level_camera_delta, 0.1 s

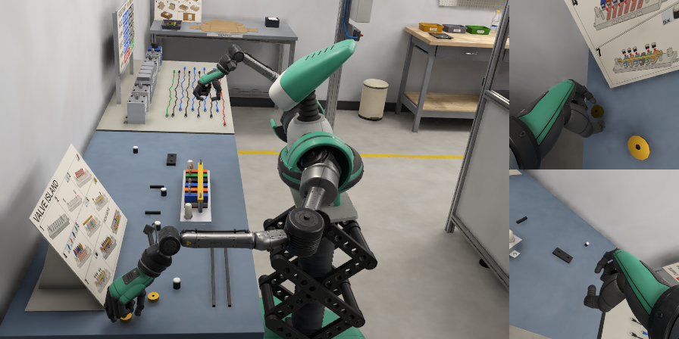R -143 672 1978, 0 100 -2, -100 0 -9, 16, tips 17 25 106, 17 68 108, 7 44 74, -10 40 66, -21 39 59. L -251 876 969, 0 100 0, 89 0 45, 26, tips 15 -19 125, 15 -75 125, 6 -44 75, -10 -40 66, -21 -39 60. Base. Camera 897, 3 44 90, 100 -7 0

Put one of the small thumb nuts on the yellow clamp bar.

R500500500500500500501t500500500m500500500r500500499l500500500 L499501500499500501499t500500500i500500500m500500500r500500500l501500499 B500500500
